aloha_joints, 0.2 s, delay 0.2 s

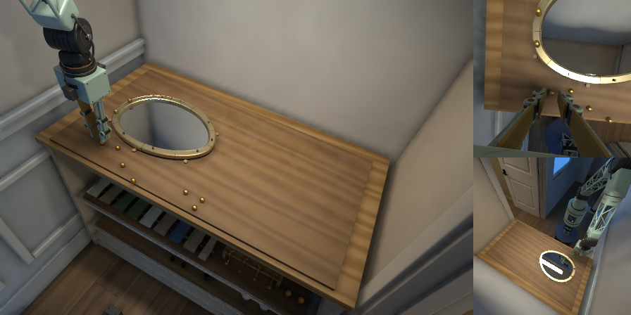R joints -21 39 117 -1 23 23, 663 240 70, 1 0 -100, -2 -100 0, 32. Torso joints 142. Base. Camera 168 -455 817, 63 25 -73, 47 -88 10
[-0.364, 0.689, 2.049, -0.013, 0.395, 0.400, 0.18, 0.142, 0.000, 0.000, 0.000]

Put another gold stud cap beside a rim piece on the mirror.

[-0.364, 0.694, 2.043, -0.013, 0.405, 0.401, 0.18, 0.142, 0.000, 0.000, 0.000]
